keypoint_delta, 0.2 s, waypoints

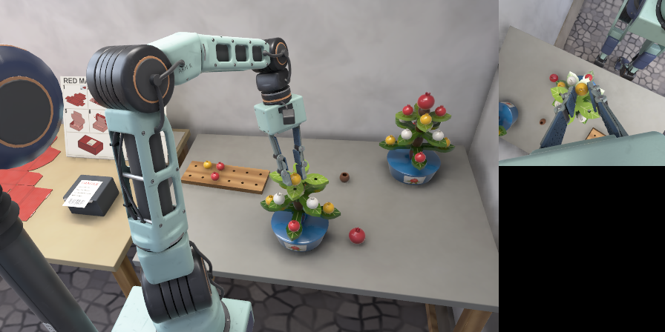R 43 619 694, 14 96 -26, -88 0 -47, 28. Base. Camera 890, -6 64 76, 99 10 0

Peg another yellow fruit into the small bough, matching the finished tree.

R499514500494500498507500505 B500500500
